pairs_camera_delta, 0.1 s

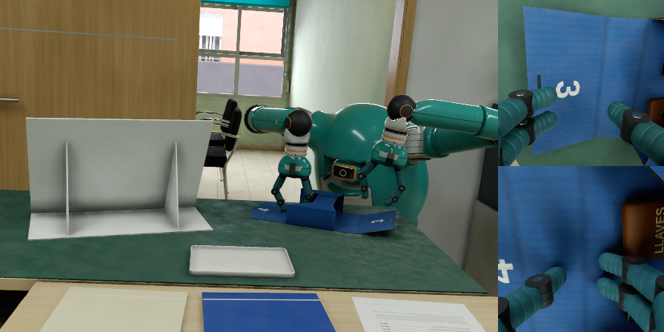R 116 114 1505, -7 98 21, 96 12 -24, 26, tips 0 -21 146, 12 23 148, -12 20 146. L 336 79 1427, -20 95 25, -94 -25 22, 42, tips 0 31 145, 12 -28 146, -12 -28 146. Base. Camera 447, 6 -97 -21

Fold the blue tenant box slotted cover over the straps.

R: position x=+0 y=+0 z=+0 rotation rx=-0.1 ry=+0.0 rz=+0.1 grip=+1 thumb thumb_x=+0 thumb_y=+0 thumb_z=+0 index index_x=+0 index_y=+1 index_z=+0 middle middle_x=+0 middle_y=+0 middle_z=+0 | L: position x=+0 y=+0 z=+0 grip=+2 thumb thumb_x=+0 thumb_y=+0 thumb_z=+1 index index_x=+0 index_y=-2 index_z=+0 middle middle_x=+0 middle_y=-2 middle_z=+0 | base forward=+0 left=+0 turn_left=+0.0
